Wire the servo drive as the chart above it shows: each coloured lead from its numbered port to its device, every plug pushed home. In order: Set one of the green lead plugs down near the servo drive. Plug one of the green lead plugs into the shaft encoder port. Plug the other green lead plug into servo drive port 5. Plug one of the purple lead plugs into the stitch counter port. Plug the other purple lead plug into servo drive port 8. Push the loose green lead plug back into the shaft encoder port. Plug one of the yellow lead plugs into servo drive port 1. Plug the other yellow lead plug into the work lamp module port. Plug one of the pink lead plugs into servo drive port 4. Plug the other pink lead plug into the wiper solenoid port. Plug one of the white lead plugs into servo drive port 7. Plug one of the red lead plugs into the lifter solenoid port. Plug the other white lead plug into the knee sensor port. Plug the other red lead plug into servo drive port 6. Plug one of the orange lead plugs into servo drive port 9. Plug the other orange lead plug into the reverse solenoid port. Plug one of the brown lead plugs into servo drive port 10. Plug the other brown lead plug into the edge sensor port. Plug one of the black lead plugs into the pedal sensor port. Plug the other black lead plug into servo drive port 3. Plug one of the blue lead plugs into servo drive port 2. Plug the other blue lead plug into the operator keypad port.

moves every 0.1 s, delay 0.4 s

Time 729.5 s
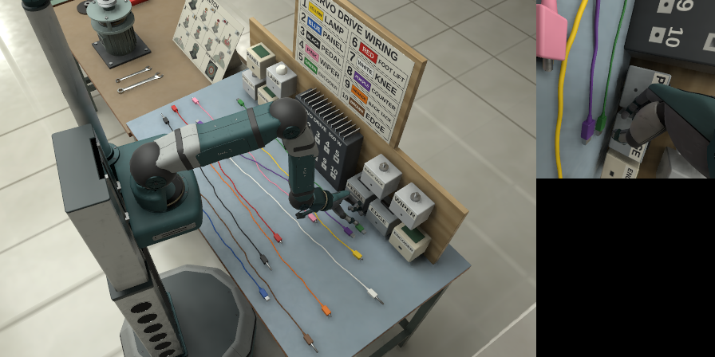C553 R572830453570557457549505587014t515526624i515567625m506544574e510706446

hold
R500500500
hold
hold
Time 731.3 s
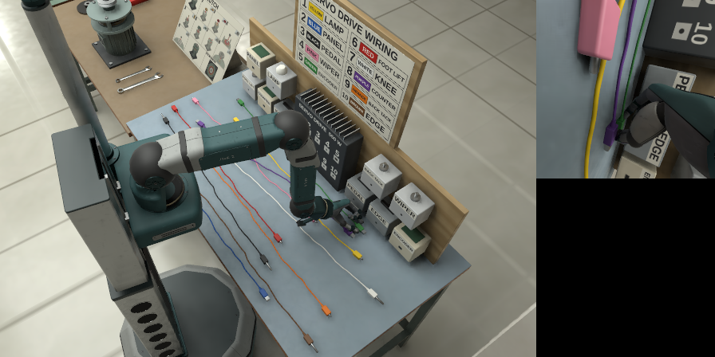C553 R572836452570557457549505587014t514527625i515567625m506544574e511713446

hold
Rt500505500i500495500
R499500499
Rt499505500i500494500
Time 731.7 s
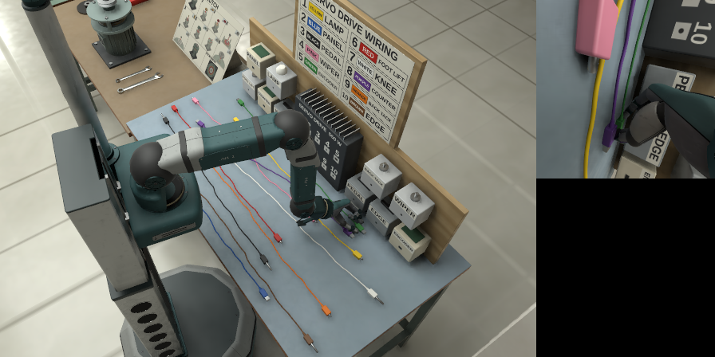C553 R572836452570557457549505587014t516526624i515567625m506544574e511713446

R500500500t500505500i501494500
Rt500505500i501494500
Rt501504499i501495499
Rt501510496i502490496m500500498
Rt501515495i502485494m500500497
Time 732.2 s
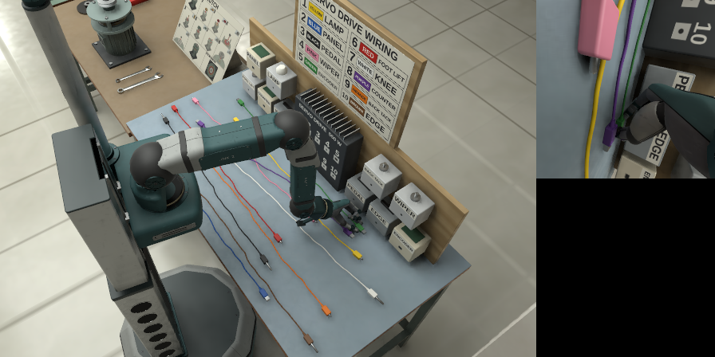C553 R572836451570557457549505587007t515531625i515562626m506544574e511713446

Rt501511496i502490496m500500497
Rt501506498i501495498m500500497
Ri501496499m500500497
Rm500500497
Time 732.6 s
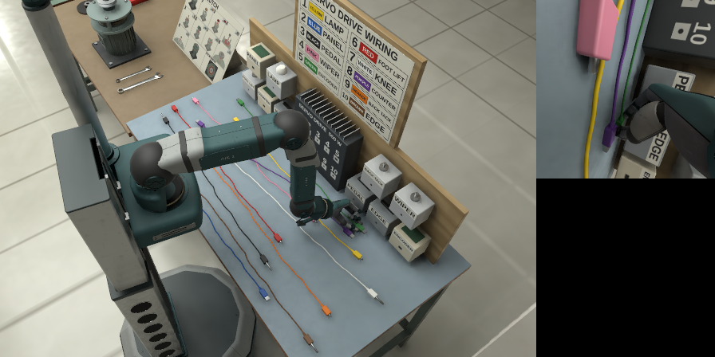C553 R572836452570557457549505587004t515532624i516559625m506544572e511713446

Rm500500497
R500499500
R499489502m500500497
R496478505500499500500
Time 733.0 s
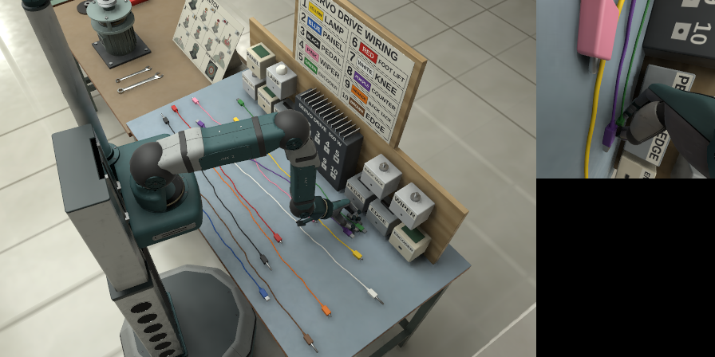C553 R572836451570557457549505587005t515532624i516560625m507544569e511713446

R489471511500497500500
R480470518500495500500t502507498i500494498m500501498
R467477528500493500500t502508498i500493498
R455487536500490500500t502510498i501492498
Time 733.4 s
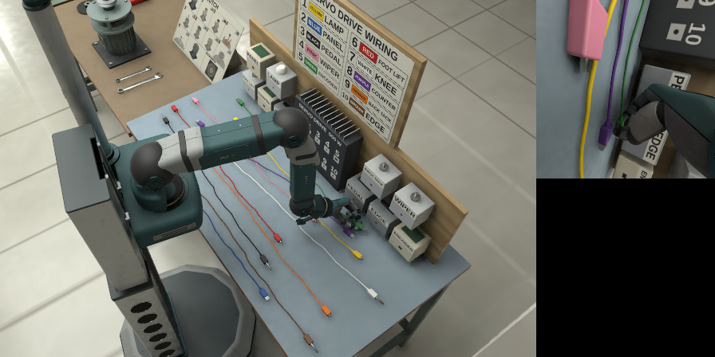C553 R571830453570557458548505587005t515532624i516560625m507544565e510709446

R449491540499488500500t502511497i502491497
R447492542499486500500t502513496i502489496
R446492543500485500500t502514496i502487496
R445492543500485500500t502515495i502486495m500500499
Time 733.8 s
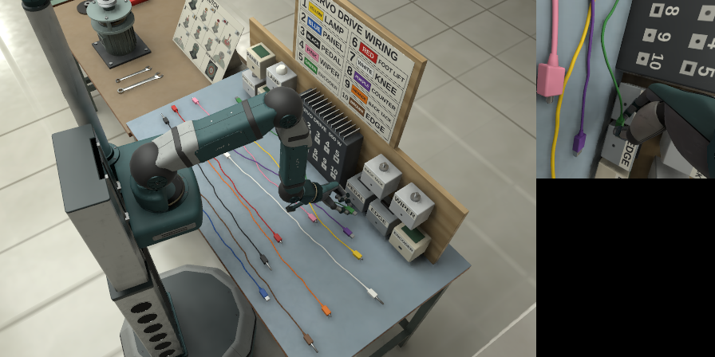C553 R555821466575557467537506593005t515533624i516560625m507545563e505698454

R445493543500484500500
R446493544500483500500
R445494544500482500500i502487495
R444496544500482500500
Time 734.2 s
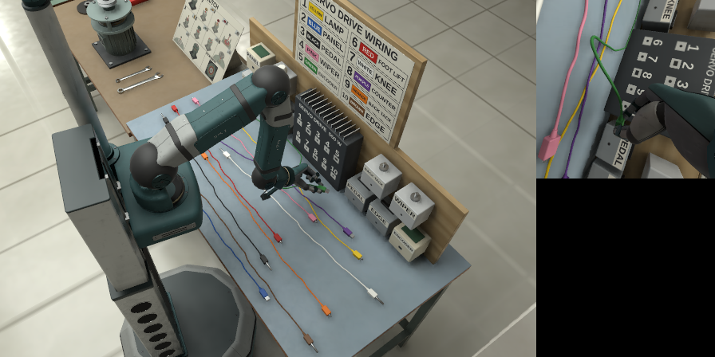C553 R535817483580557481519506598004t515533624i516559625m507545563e497694468

R445499544500481500500
R445502544499481500500
R445505544500481500500
R444507544500481500500
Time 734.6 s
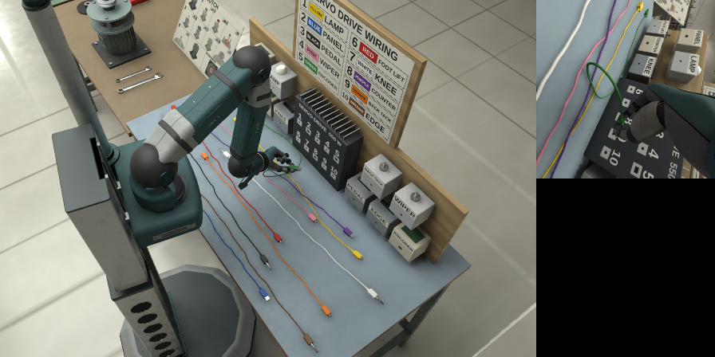C553 R509815504582557504490507599004t515533624i516559625m507545563e484692484

R444508545500481500500
R444508545500482500500
R443509544500482500500
R443509544500483500500
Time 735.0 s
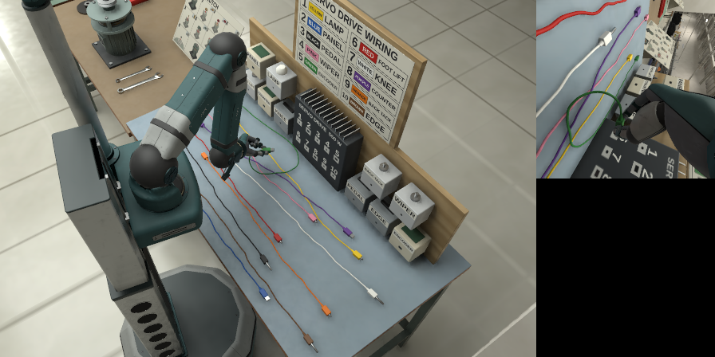C553 R486817523578557526463508593004t515533624i516559625m507545562e468694497

R445509543499484501500
R449510540499486501500t503515495
R459514531500489500500
R470518521500493500500
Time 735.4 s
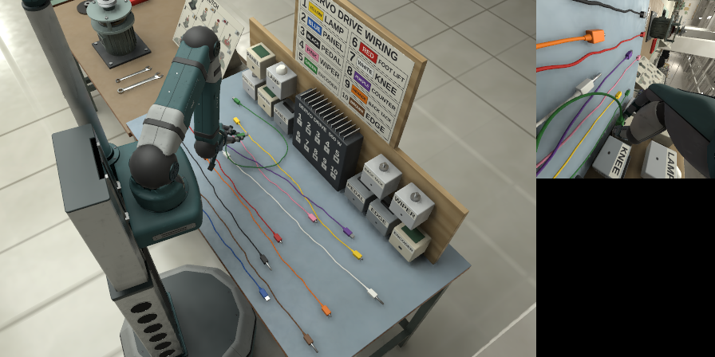C553 R463820542570556544442509581004t515533624i516559625m507545562e450696506

R481520514500496501500
R488521508500497501500
R492520504t503513496i501489497
R495518502t503511496i501491497
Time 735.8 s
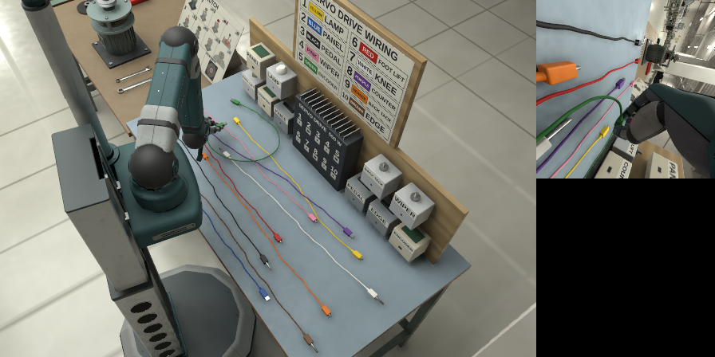C553 R449827554563557553431509572004t516533624i516559625m507545562e438701510

R498511500t502506498i500495498
hold
Rm500500501
R500500500
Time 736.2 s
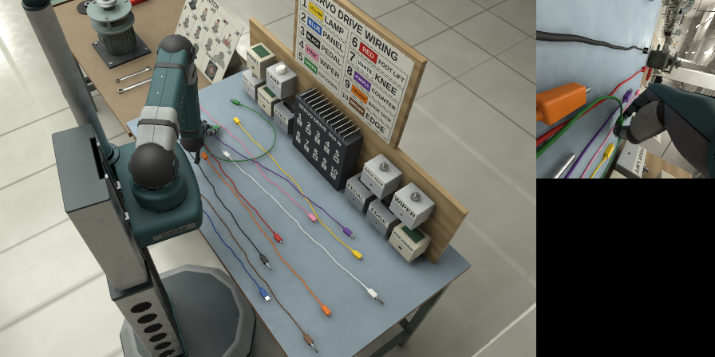C553 R446834556562557554430509571004t516533624i516560625m507545562e436710512

Rt501505499i501496499
Rt500502500i500499500
Rt500499500i500501500m500500499
Rt500497500i500503500
Rt500496500i500504500
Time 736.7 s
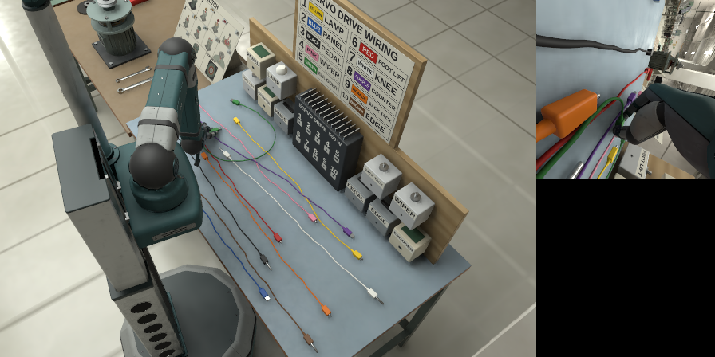C553 R446835556562557554430509571005t517532624i516560625m507545563e436711512

hold
hold
Rm500500502
Rt500499500i500501500m500499505
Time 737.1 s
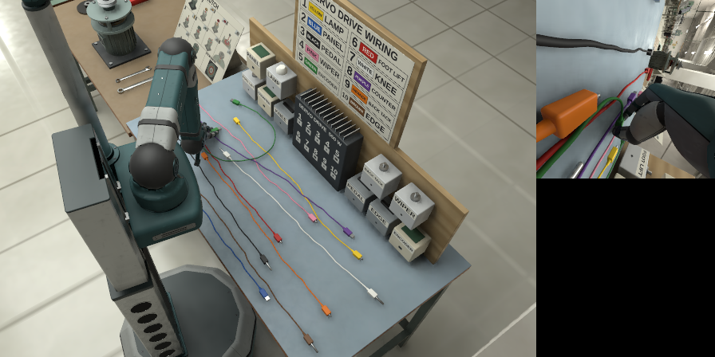C553 R446835556562557554430509571008t516530624i516562625m507545562e436711512

Rt499499500i499502500m500499506
Rm500500505
Rt499499500i500501500m499500504
Rm499501504
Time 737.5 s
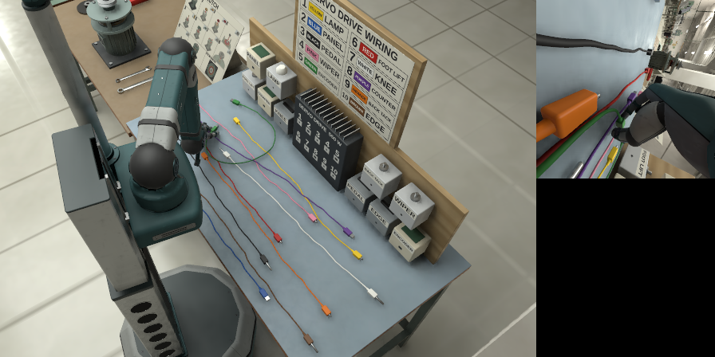C553 R446835556562557554430509571012t516528624i516565625m507545564e436711512

Rm500500502
Rm500500502
R500498500m500500502
R499488499
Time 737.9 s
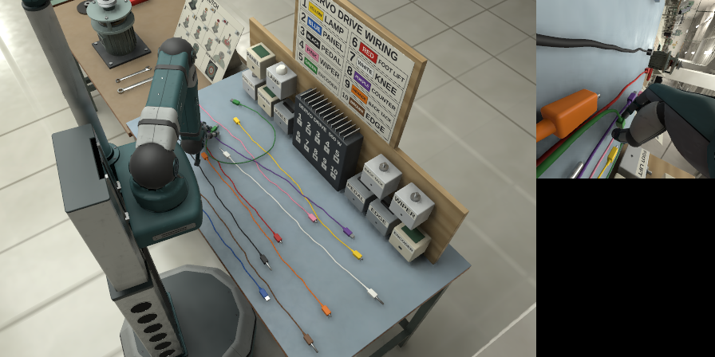C553 R446835556562557554430509571014t515527624i515567625m506544570e436711512

R497477498500499500500m500500502
R492469493500498499500
R488467487500497500500
R487473487500497500500
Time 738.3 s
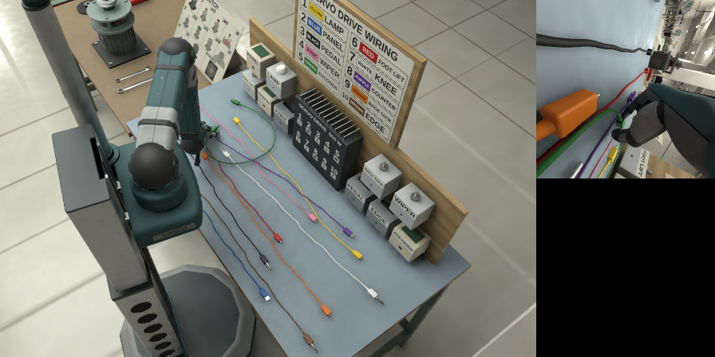C553 R446834556562557554430509571014t515527624i516567625m506544573e436709512

R489481489500497500500
R494490494
R498496498
hold
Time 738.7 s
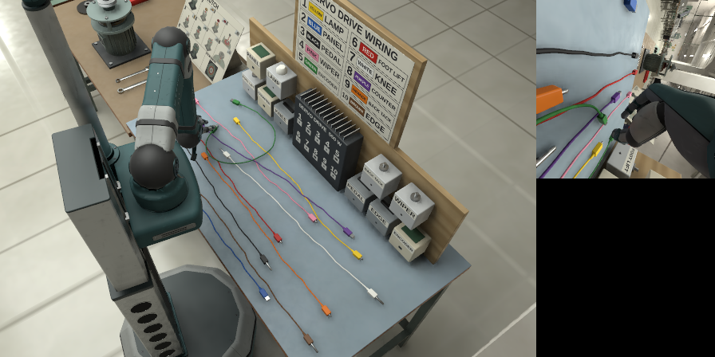C553 R441820552560557556427509568014t515527624i516567625m506544574e432696508

hold
hold
hold
hold
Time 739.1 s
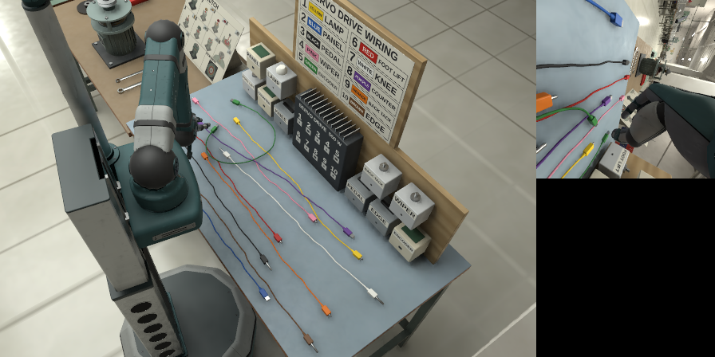C553 R439817550559557557426509567014t515527624i516567625m506544574e431693507

R493497502500502505500
R484494505501504512500
R474490507501506519500
R466487510500508525500
R459484512499510530500
R455482513498512534500
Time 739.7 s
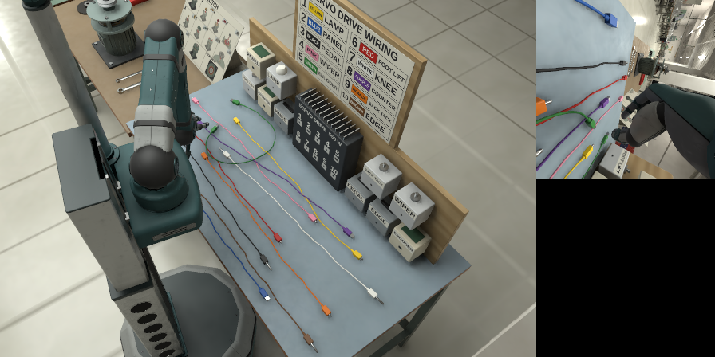C553 R436816551556561556428503569014t515527624i516567625m506544574e429692507

R454482513497512535500
R455484513496512534500
R460486511496511530500
R465487509496509526500
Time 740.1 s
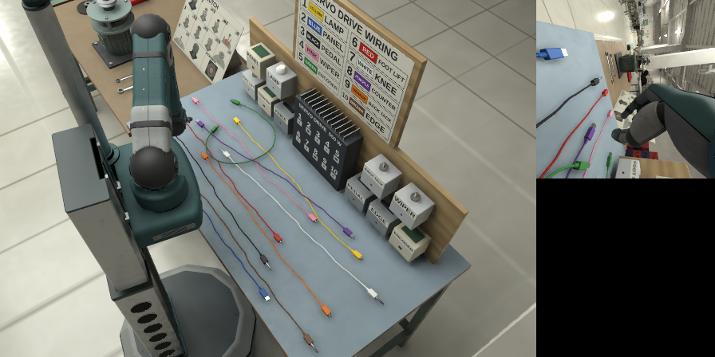C553 R416810557528584547448472580014t515527624i516567625m506544574e422685503

R473490507497507519500
R482494504498505513500
R491497502499502507500
hold
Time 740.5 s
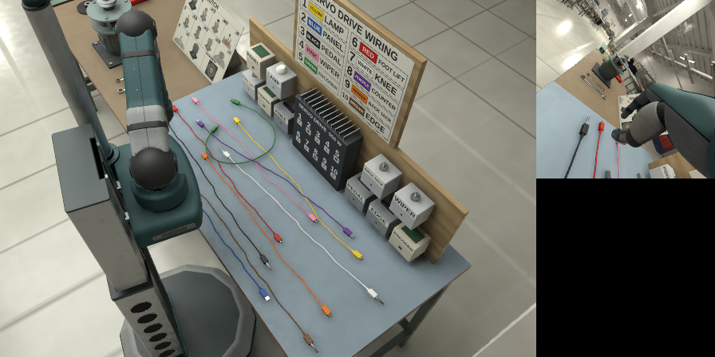C553 R399804561497592540475461589014t515527624i516567625m506544574e415681499

hold
hold
B499500497
R500500500 B495500489
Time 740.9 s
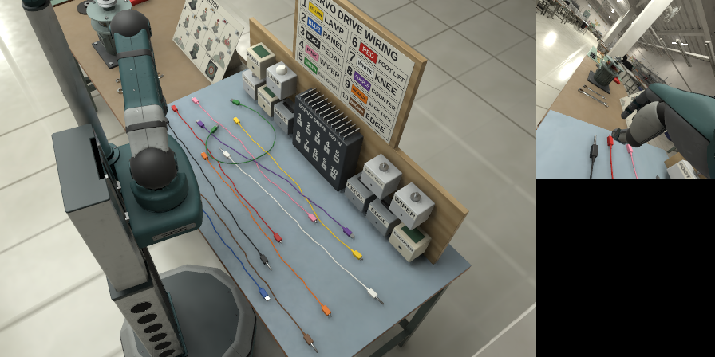C553 R396803562491592539481460590014t515527624i516567625m506544574e414680499

B488500477
R500500500 B482501464
B477501453
R501500500500500500500 B473501445
B469502437
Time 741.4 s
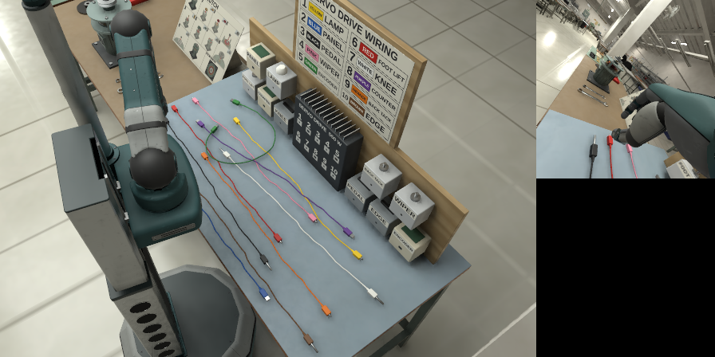C553 R398803562492592539484460590014t515527624i516567625m506544574e414680498

R501500499 B465502429
B463502426
B462503423
B462503422
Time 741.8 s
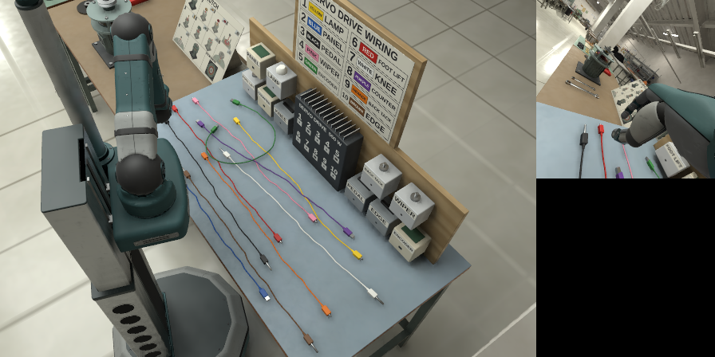C553 R410803559499592540499460592014t515527624i516567625m506544574e415680494

B463503426
B465502430
B468502436
B471502443
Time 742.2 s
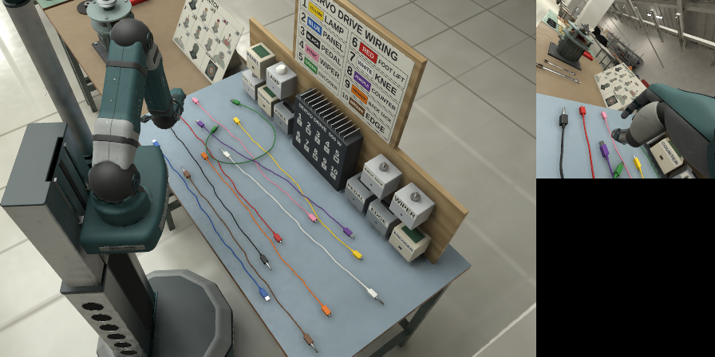C553 R426803552508592539520460589014t515527624i516567625m506544574e416680487

B476501452
R500500500 B481501463
B487501474
R500500500 B493501485
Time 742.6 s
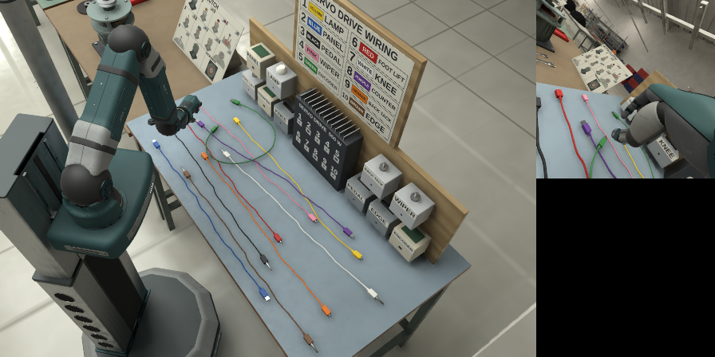C553 R437803544515592537536460584014t515527624i516567625m506544574e415680482

B501501498
R500500500 B510501508
B521501517
R501500500 B531501524
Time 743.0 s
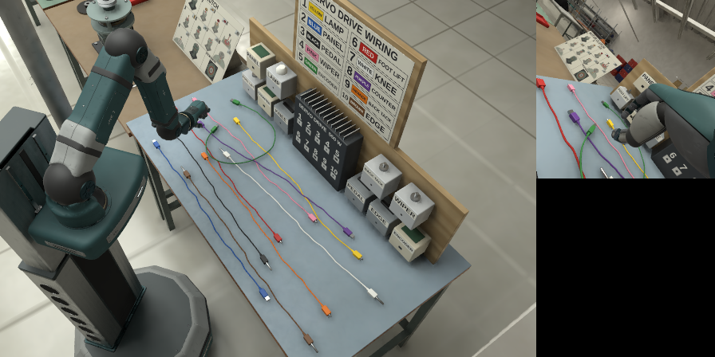C553 R442803539519592535544460580014t515527624i516567625m506544574e414680480

R501500500 B541501531
B549502539
R500500500 B556503546
B561503550
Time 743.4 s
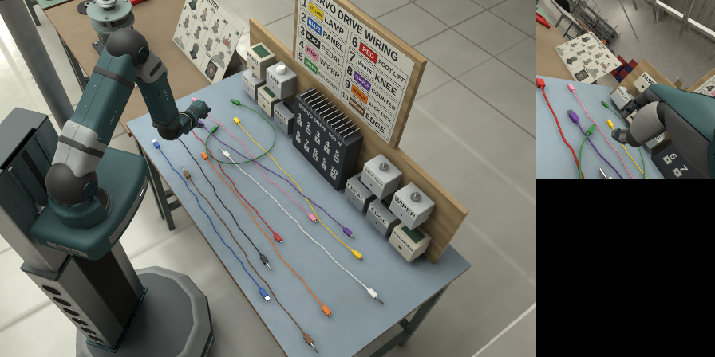C553 R442803541517592536541460582014t515527624i516567625m506544574e418680480

B565503553
R500500500 B567504556
B567504557
B565503554
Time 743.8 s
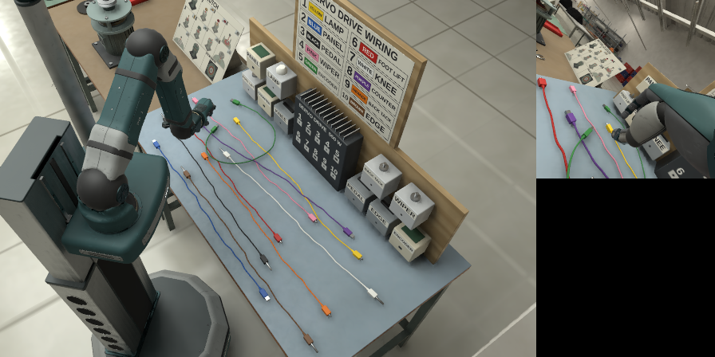C553 R449803544512592538528460587014t515527624i516567625m506544574e433680481

B562503551
B557503549
B550502543
B542502535
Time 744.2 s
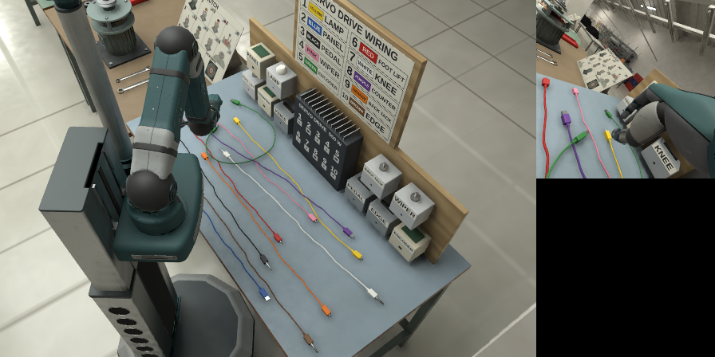C553 R454803549505592540515460590014t515527624i516567625m506544574e450680484

B533501528
B523501518
R500500500 B512501509
hold
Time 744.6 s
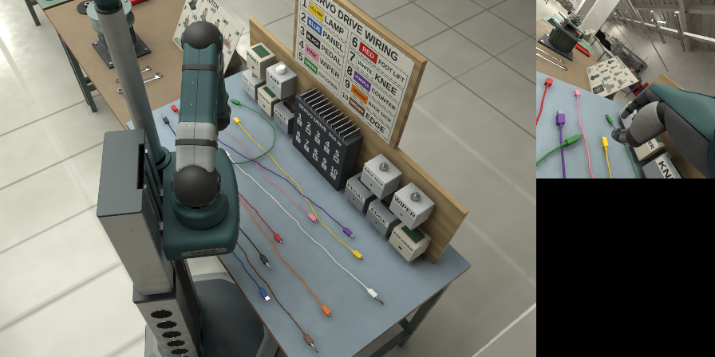C553 R458803555499592540501460592014t515527624i516567625m506544574e462680489

hold
R500499499
hold
hold
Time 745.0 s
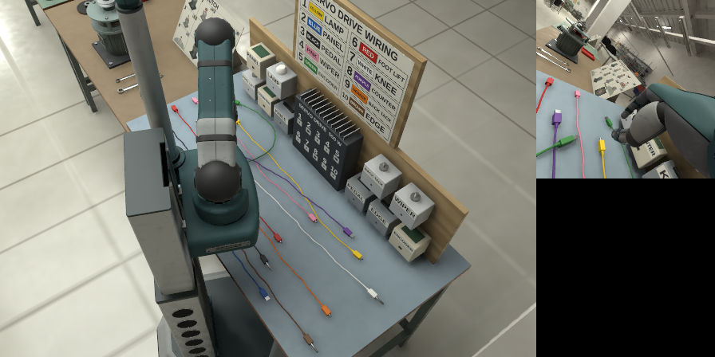C553 R460803556498592540498460592014t515527624i516567625m506544574e466680491

hold
hold
R500500500
hold
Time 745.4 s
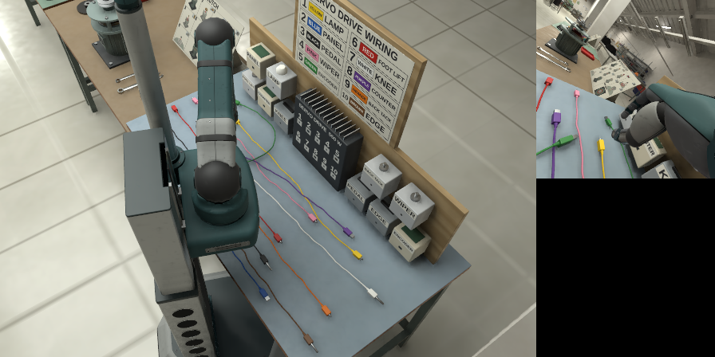C553 R460803556498592540498460592014t515527624i516567625m506544574e466680491

hold
R503503504500504506500 B500500500
R507506510500509513500
R511510516500514520500
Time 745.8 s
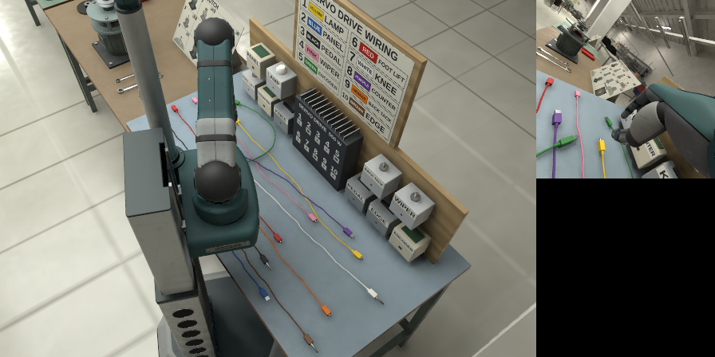C553 R460803556498592540498460592014t515527624i516567625m506544574e466680491

R514513521501519527500
R516516523501522532500
R518518525502523534500
R519521526502523535500
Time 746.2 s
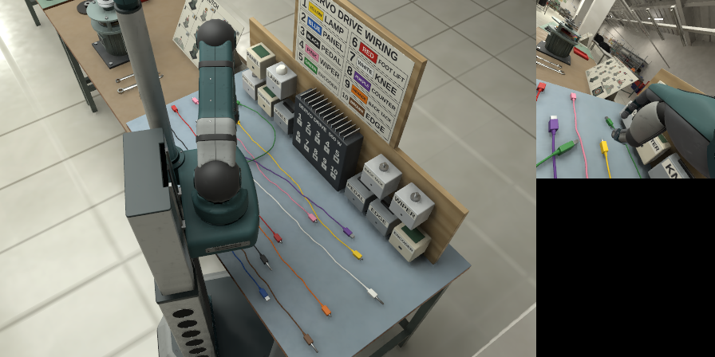C553 R462807561484590541522462590014t515527624i516567625m506544574e468684493

R519523527503522534500
R519527529503520530500
R519530529503517526500
R517527522502512518500
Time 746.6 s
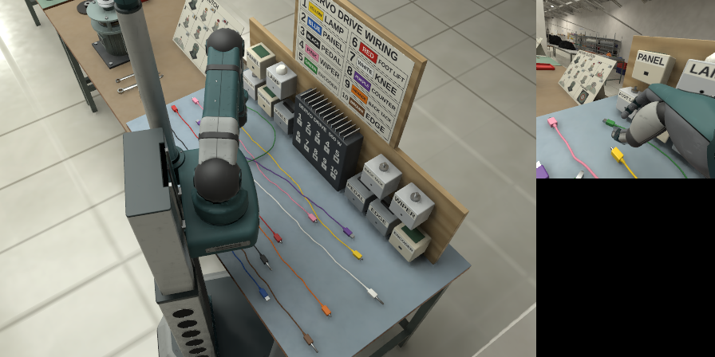C553 R468814573457573554565483574014t515527624i516567625m506544574e472696499

R512520515501508511500
R507510508501504505500
hold
hold
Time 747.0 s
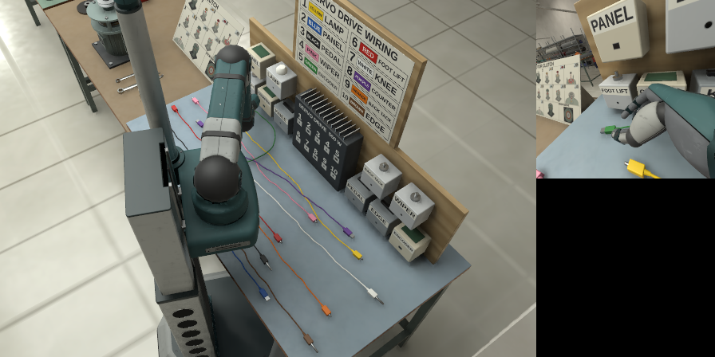C553 R474825584449556566581505559014t515527624i516567625m506544574e476713503

R502499499
hold
hold
hold
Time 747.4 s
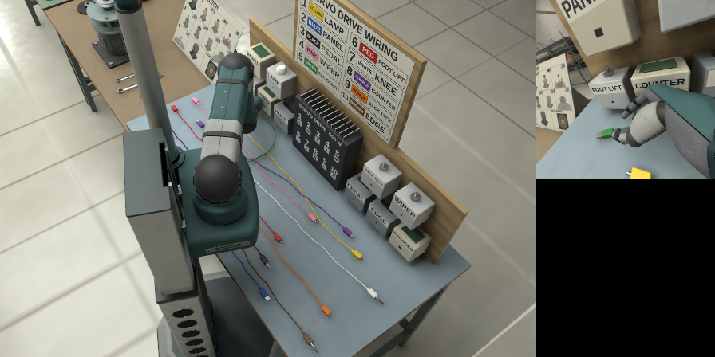C553 R475827586449553568582508556014t515527624i516567625m506544574e476717503

R497502504500499500500
R493505508
R490507511500498500500
R489509513500498500500
R490511513500498500500
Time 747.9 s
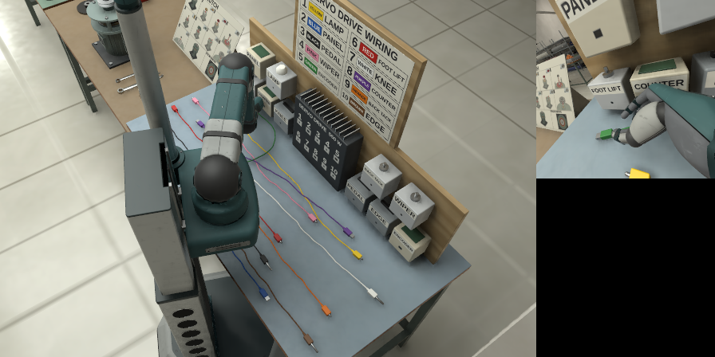C553 R476827586449553568582508556014t515527624i516567625m506544574e476717503

R491511511
R494510507500499500500
R497509504
R499507502
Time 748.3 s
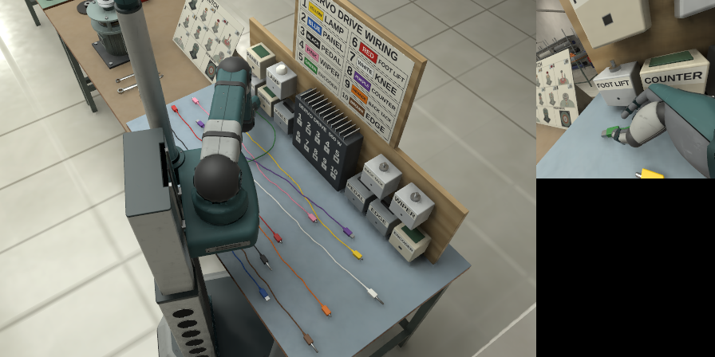C553 R471831592447553566581508559014t515527624i516567625m506544574e474723504

R500505500
R500502500
R500501499
hold
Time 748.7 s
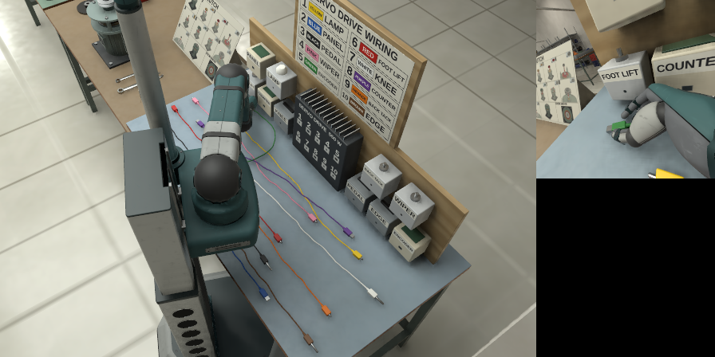C553 R469835594446553565580508560014t515527624i516567625m506544574e473728504

Ri499500500
Rt500505500i499496500
hold
Ri500495500
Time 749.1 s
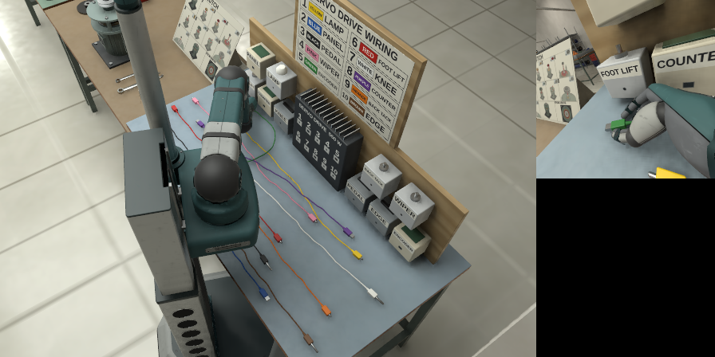C553 R469836594446553566580508560014t515527624i516567625m506544574e473728504

Rt500504500i500495500
Ri500495500
Rt500501500
Rt500506498i501493498m500500499
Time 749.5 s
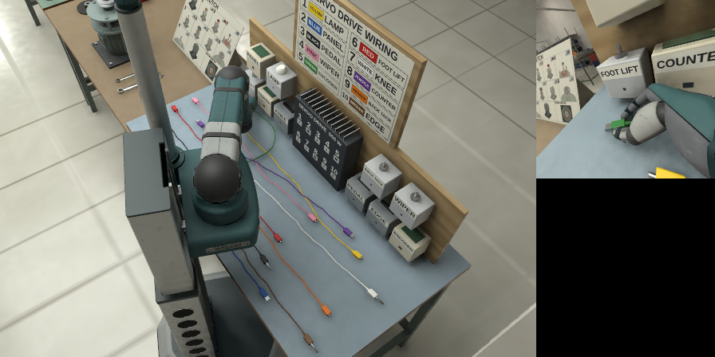C553 R469836594446553566580508560007t515531624i516563626m506544574e473728504

Rt501513496i502487495m500500497
Rt501517495i503483494
Rm500500497
Rt500511497i501489497m500500497
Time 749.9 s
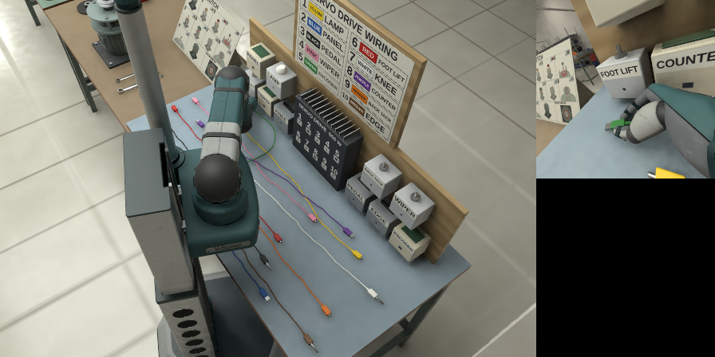C553 R469836594446553566580508560005t515533624i516561626m506544574e473728504

Rt500507498i500493498m500500497
Rm500500497
R500499500t501510497i502490497m500500497
R499490497t501512496i502488496m500500497
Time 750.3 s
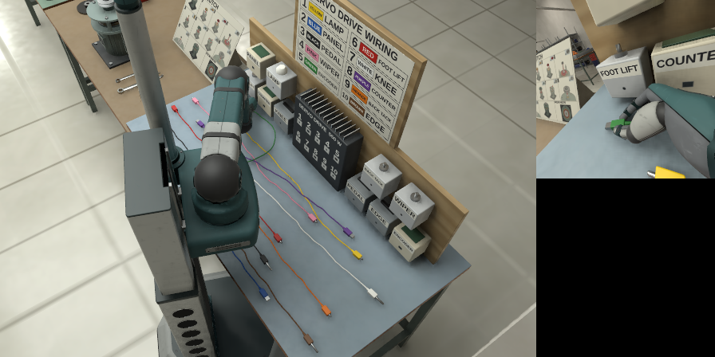C553 R469836594446553566580508560003t516534624i516560625m506544570e473728504

R498479494t500510497i501490497m500500497
R501471487t500507498i501492498m500500497
R506470478500501500500t500508498m500501498
R517478464500504501500t501510498i502490497
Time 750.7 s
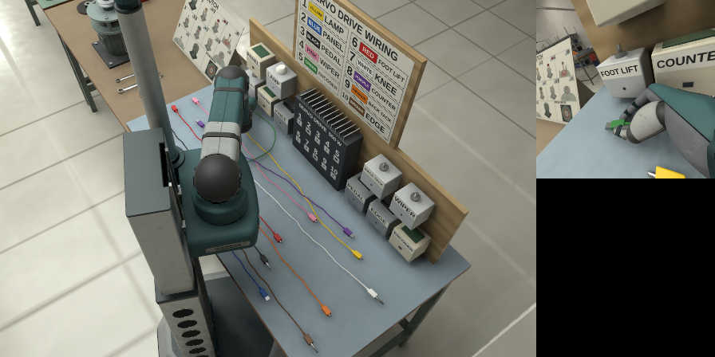C553 R469833593446553565580508560004t516533624i516560625m506544566e473727504

R527487452500506501500t501512497i502488496m500500499
R532492445500507501500t501513496i502487495
R534494443500508501500t501515495i502486495
R537494444500510501500t501517494i502484494
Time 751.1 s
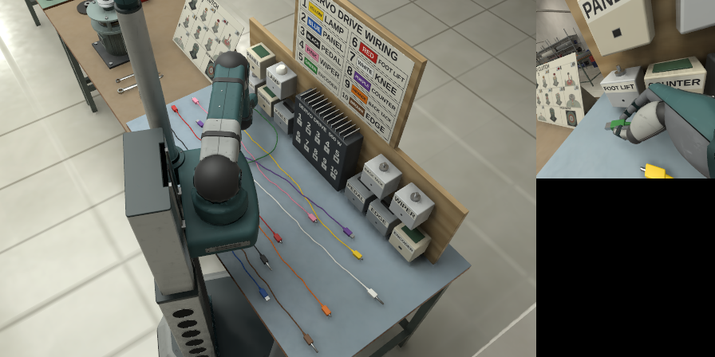C553 R472823584447553567581508557005t515533625i516560626m507545564e475712503

R540493446500511501500
R544493448500512501500
R546494450500513501500
R545494449500514501500
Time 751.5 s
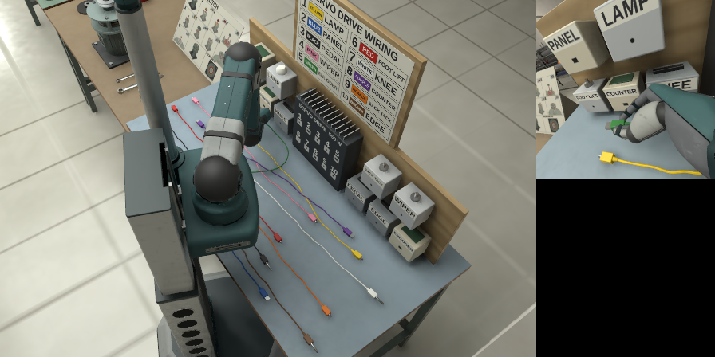C553 R489819557457552574589510545004t516533624i516559625m507545563e484704500

R543494447500515501500
R541495445501515501500
R538496443501516500500
R534498440500516501500
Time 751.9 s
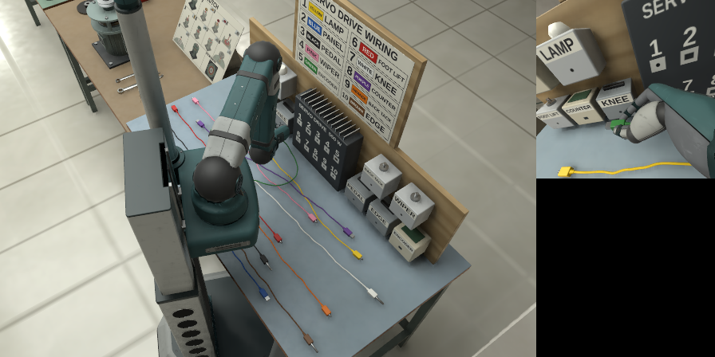C553 R506817538469552580595511529003t516533624i516559625m507545563e498701495

R531498438500517501500
R529500437501518500500
R529502437501519500500
R533503440500520501500
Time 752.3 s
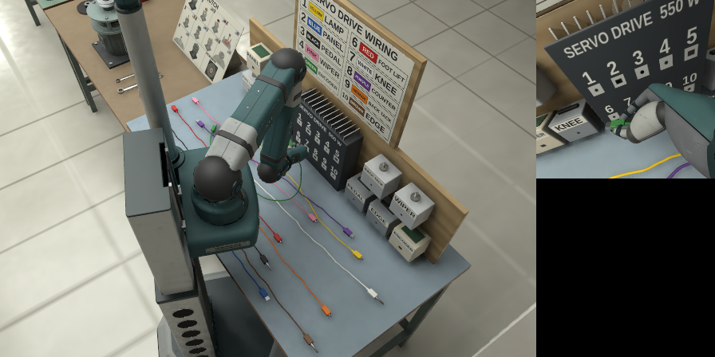C553 R524814511490551585599513504003t516533624i516559625m507545563e514702486

R537504442500521501500
R538504442501522500500
R536504441501522500500
R533505439500522500500
